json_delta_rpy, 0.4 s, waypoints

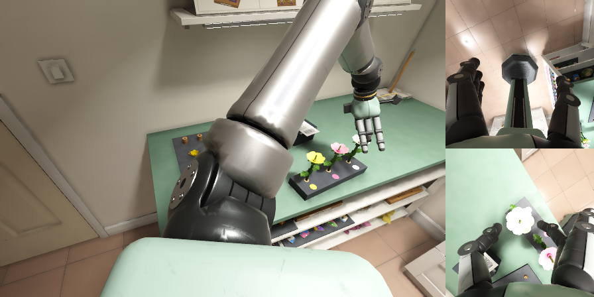R -398 -701 176, -35 3 -94, 10 99 0, 60, tips 0 -40 145, 23 99 132, 0 38 147, -23 102 129. L 484 33 294, 0 0 -100, 0 -100 0, 126, tips 0 76 145, 23 -74 147, 0 -74 147, -23 -74 147. Base. Head -86 41. Camera 56 -87 604, 6 -75 -65, -100 -7 0

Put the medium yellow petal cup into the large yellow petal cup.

{"right": {"position": {"x": 94.0, "y": -16.7, "z": 14.2}, "rotation": {"roll": -0.1, "pitch": -4.5, "yaw": -14.3}, "grip": 0.36, "thumb": {"thumb_x": 0.0, "thumb_y": 8.0, "thumb_z": 0.0}, "index": {"index_x": 0.0, "index_y": 0.8, "index_z": 0.2}, "middle": {"middle_x": 0.0, "middle_y": -10.4, "middle_z": -1.0}, "ring": {"ring_x": 0.0, "ring_y": -4.9, "ring_z": 3.9}}, "left": {"position": {"x": 0.7, "y": 0.2, "z": -0.4}, "rotation": {"roll": 0.0, "pitch": 0.1, "yaw": 0.0}}, "base": {"forward": 0.1, "left": 0.1, "turn_left": 0.0}}
